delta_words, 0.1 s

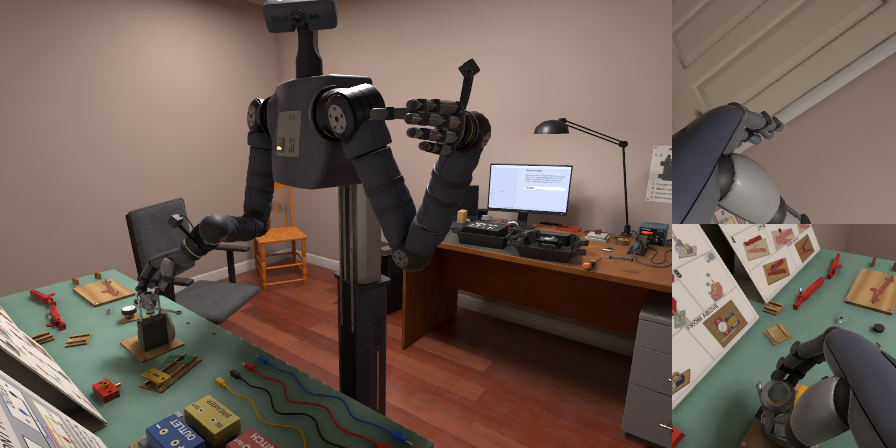R -461 393 939, -30 80 -52, -86 0 51, 27, tips 16 24 125, 24 66 125, 7 67 125, -10 43 56, -22 42 51. L 81 -14 592, -95 -8 -30, -30 1 95, 96, tips 15 12 123, 21 -106 124, 4 -106 125, -13 -107 122, -28 -104 102. Base. Camera 1383, 0 23 97, 100 2 0

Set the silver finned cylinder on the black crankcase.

R down 4 tipaway 0 close 15t501515497i499493498m500492497r500500500l501500500 L right 1 B500500500
